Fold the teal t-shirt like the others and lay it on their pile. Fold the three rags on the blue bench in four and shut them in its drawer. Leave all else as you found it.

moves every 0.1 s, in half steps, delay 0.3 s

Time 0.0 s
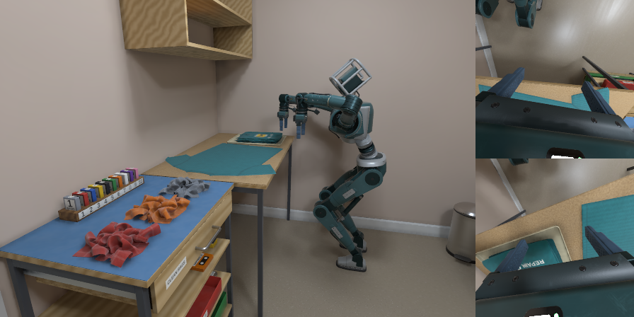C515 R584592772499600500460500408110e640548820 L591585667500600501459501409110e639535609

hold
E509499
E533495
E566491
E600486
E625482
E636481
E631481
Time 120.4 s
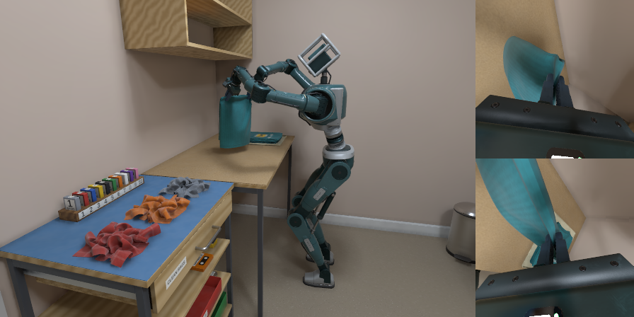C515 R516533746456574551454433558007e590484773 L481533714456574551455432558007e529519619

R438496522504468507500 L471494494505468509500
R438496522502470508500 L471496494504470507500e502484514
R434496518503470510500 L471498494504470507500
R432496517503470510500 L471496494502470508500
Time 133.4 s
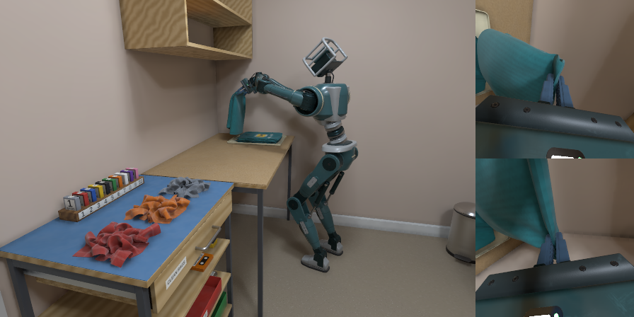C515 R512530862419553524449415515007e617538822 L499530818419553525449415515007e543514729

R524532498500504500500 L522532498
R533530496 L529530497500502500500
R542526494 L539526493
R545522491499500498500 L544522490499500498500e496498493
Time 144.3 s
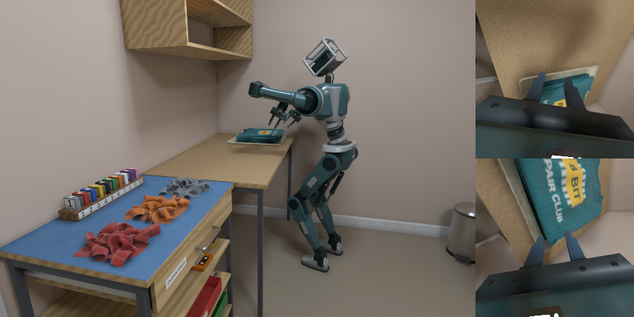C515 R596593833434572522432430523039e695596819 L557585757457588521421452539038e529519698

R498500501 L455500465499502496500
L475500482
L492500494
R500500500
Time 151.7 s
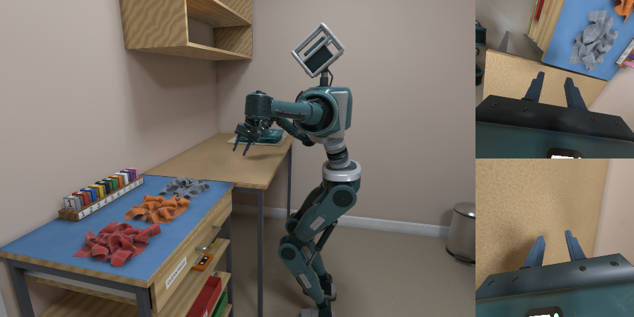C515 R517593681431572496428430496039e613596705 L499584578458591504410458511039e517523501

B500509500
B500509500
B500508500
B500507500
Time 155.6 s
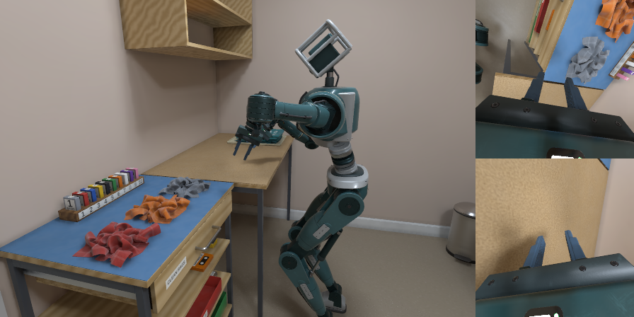C515 R518593661431572495428430496039e614596687 L501584558458591504410458510039e518523483

B499504500
B501509500
B501518500
B500525500
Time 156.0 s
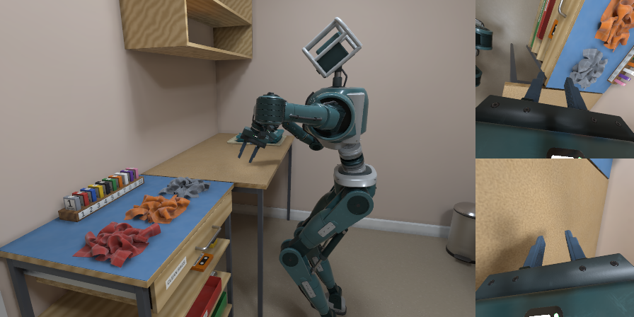C515 R522593652430572495428430495039e618596678 L505584549458591504410458510039e524523472

B500529500
B500532500
B500534500
B500534500
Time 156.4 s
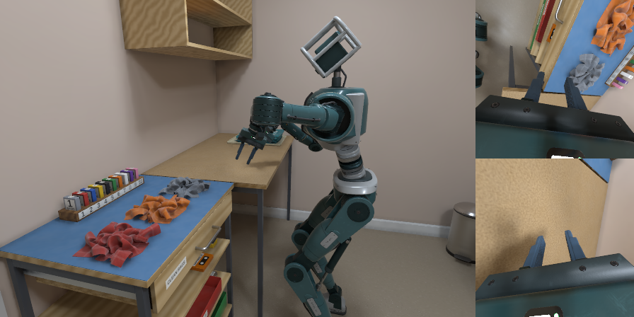C515 R519593645431572495428430495039e616596672 L502584542458591504410458510039e522523466

B500531500
B500526500
B499520500
B500513500
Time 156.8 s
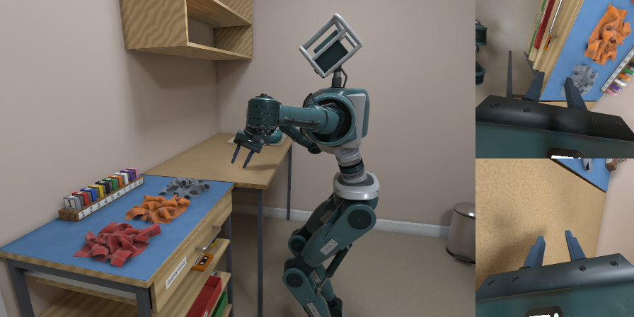C515 R515593633431572495428430495039e611596659 L498584530458591504410458510039e517523453

B500506500
B502503499
B504506498
B508511497
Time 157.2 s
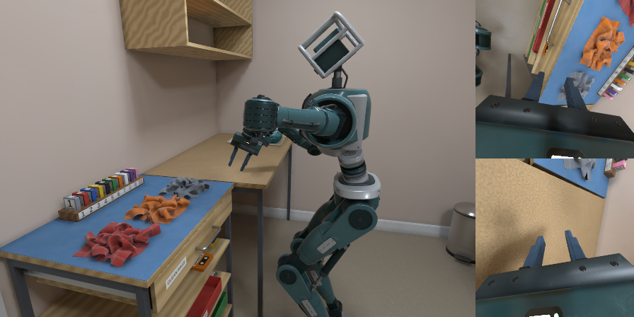C515 R512593624431572495428430495039e609596650 L495584521458591504410458510039e515523444

B511517496
B515522494
B518527493
B520530493
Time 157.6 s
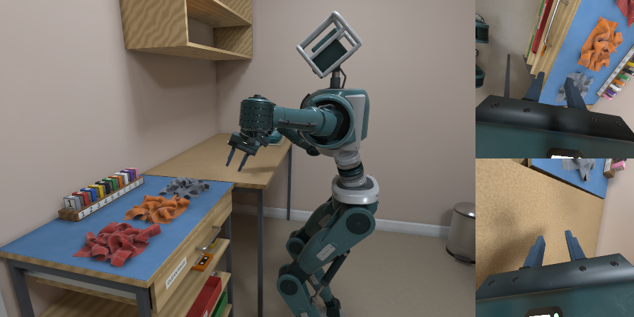C515 R510593623430572495428430496039e607596648 L492584520458591504410458510039e512523443

B522533492
B523535491
B525537490
B525538490
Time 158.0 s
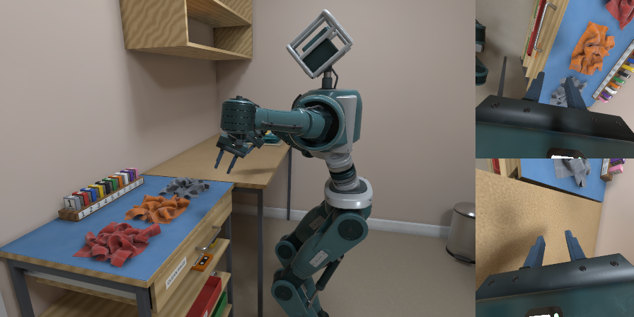C515 R502593617430572497428430497039e599596640 L483584514458591505410458512039e500523437

B525538491
B525537491
B524535491
B523533491
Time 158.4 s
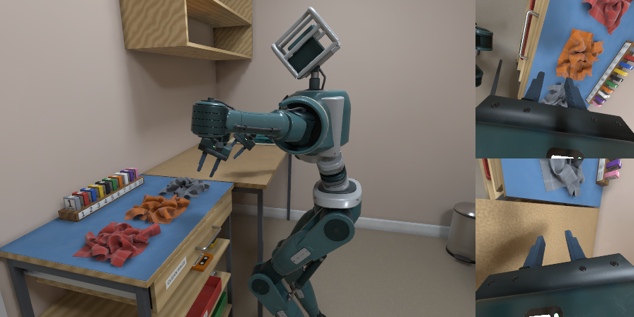C515 R488593607430572499428430499039e587596629 L465584505458591506410458515039e482523428

B521531492
B518528493
B515524494
B513519495
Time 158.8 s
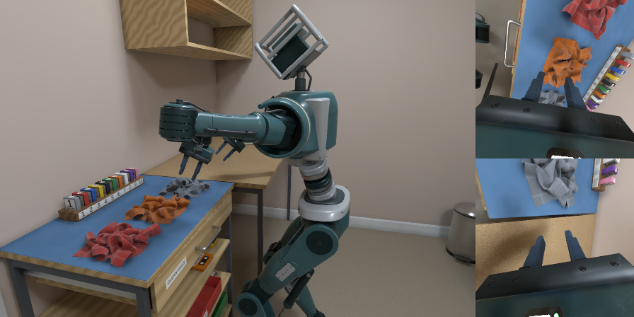C515 R475593599430572501428430501039e575596618 L450584498459591507411458517039e465523420

B510514496
B506509498
hold
hold
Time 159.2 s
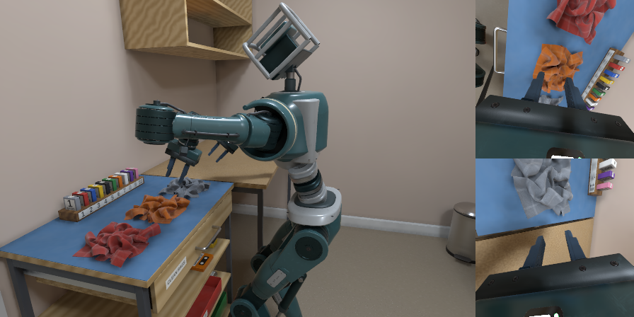C515 R468593595430572502428430502039e566596610 L442584494459591508411458518039e453523415

hold
hold
hold
hold
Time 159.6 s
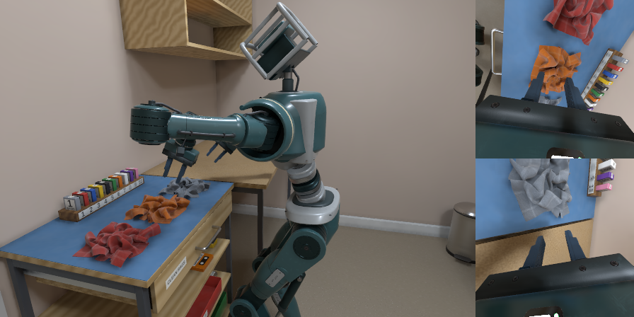C515 R466593593430572502428430503039e564596609 L439584493459591508411458519039e451523414

Re507476527
Re515448555
R499498503e517432565
Re513428560
Re510428553
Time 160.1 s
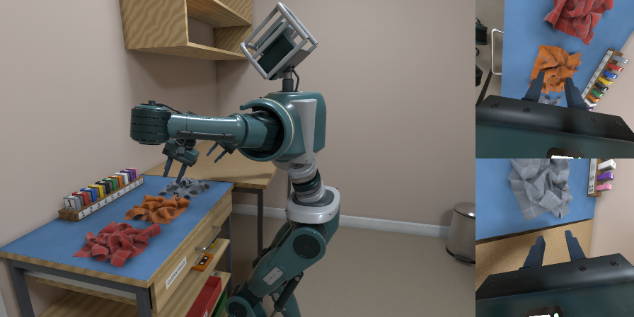C515 R466593593430572502428430503039e565594611 L439584493459591508411458519039e451523414

Re507430547
R500498500501500502500e504432540
Re502436534
R501498502e499440529
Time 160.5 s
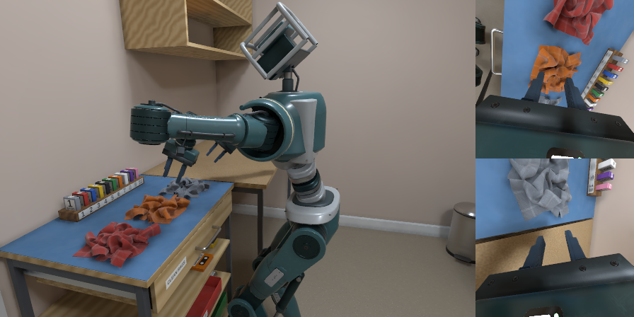C515 R466593593431572502428431503039e568580623 L439584493459591508411458519039e451523414

Re497446523
Re495450518
Re496454515
Re495456513
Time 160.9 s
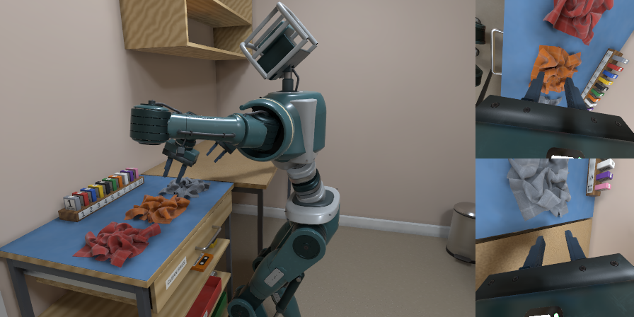C515 R466593593430572502429430502039e568566631 L439584493459591508411458519039e451523414

R498500501e494460511
Re493462509
Re492466508
hold
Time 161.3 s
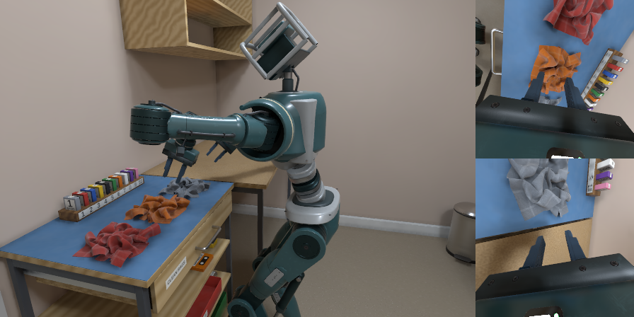C515 R466593593430572502428430502039e567556634 L439584493459591508411458519039e451523414

hold
hold
L501500502
R500500500498502496500 L504500514503498497500
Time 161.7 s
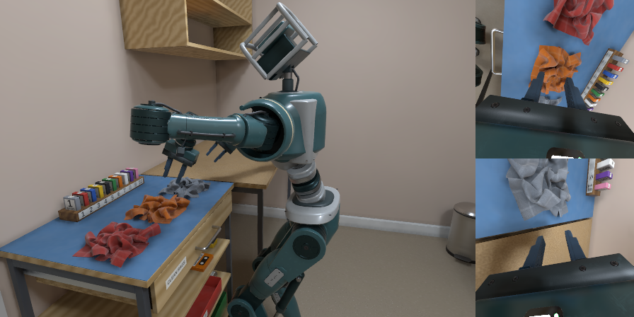C515 R466593593430572502428430502039e566550636 L439584493459591508411458519039e451523414

R499502498498502490500 L511502530504494494497
R498504496495502483500 L516504547506490489500
R498506494495504478496 L520508561509488485500
R497510493493506475500 L524512570513486484500
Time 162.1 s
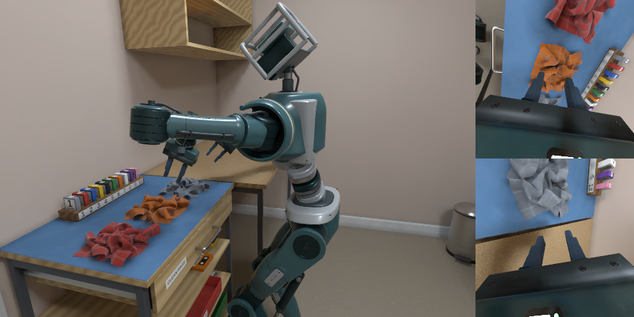C515 R466593593431572502428431503039e565550636 L440584494459591509411459518039e450523415

R498514490492504471497 L526518576514484481497
R498518490491504469500 L524522577514484481500e477508569
R498520490492504471500 L523526573514484481500
R497522488492506471500e449500492 L521530569514484481500
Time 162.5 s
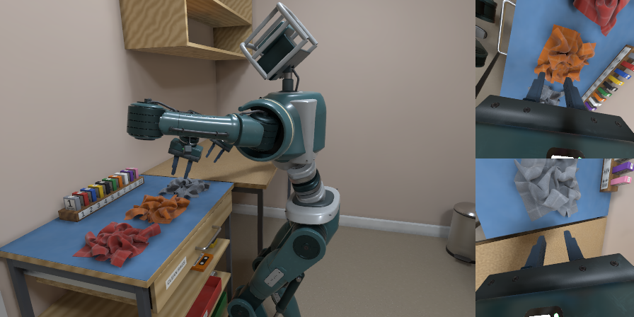C515 R466595592445583500417445508033e558551636 L445586508469594512405468506033e444523426

R496522486492504471497 L520532566514484481496
R496524486494502472500 L516534563513484484500
R496528486495498474500 L515538559509482485500
R494532487498492475500 L511546556506482489500
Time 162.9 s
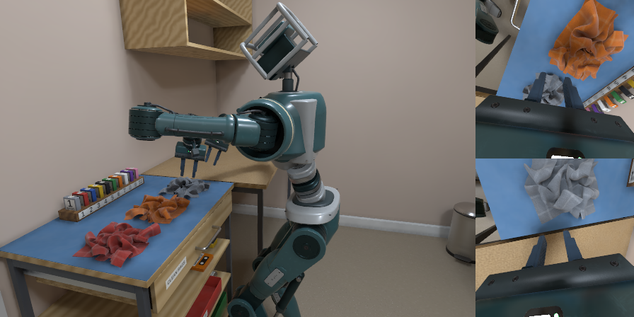C515 R465599590464593496407465514030e548552634 L450592523481596518402482492030e440526440

R492536486499488477500 L506554554502482490500
R490538487498488481500 L499558548501484493500
R491538489499490483500 L497556543501486493500e502534545
R492532491500492485500 L496548532502488495500e503524532
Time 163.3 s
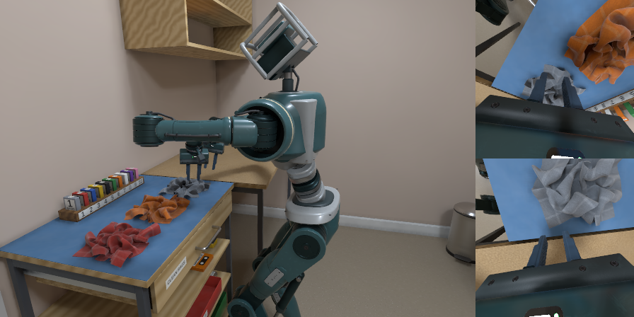C515 R464606587483598493402484512030e538553631 L453601536488597521403492478029e438533451

R494522492500494489500 L497536523501492497500
R496512495 L498518512499496498500
hold
hold
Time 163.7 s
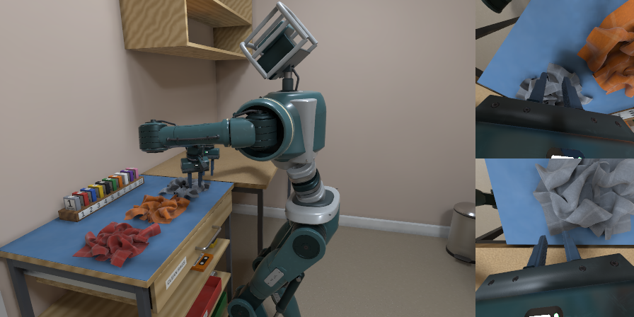C515 R462613585496600492400497505030e530556627 L452612544490597521405497469029e438540460

hold
hold
R503514501 L501514502
R505528502500498500500 L503528503
R508536503 L504536505
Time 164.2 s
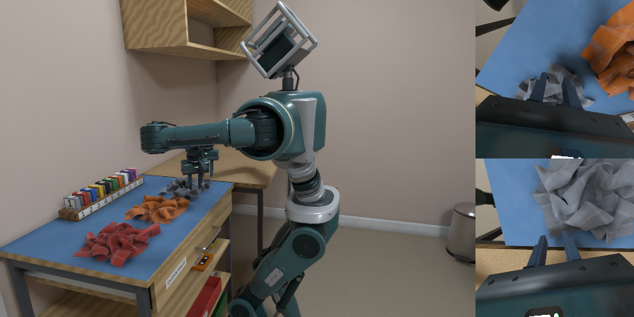C515 R461614585497600492400497504030e528557626 L452614545491597520405497468029e439542462

R506532504500500500500 L503532503
R503522503 L503520501
L503508501
hold
